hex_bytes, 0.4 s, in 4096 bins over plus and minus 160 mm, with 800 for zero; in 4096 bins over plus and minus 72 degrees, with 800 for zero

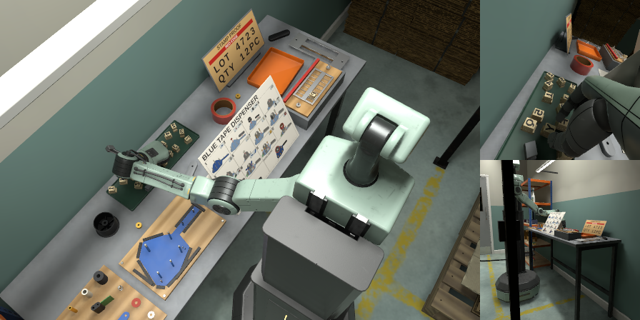R -356 1391 798, -17 97 17, 69 -1 73, 11, tips 19 35 149, 21 77 150, 8 53 89, -13 49 79. Base. Camera 2296, -2 87 50, 100 2 0

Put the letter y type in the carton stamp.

8378118D780580680CE7C800800800800800800800800800800800800800800800
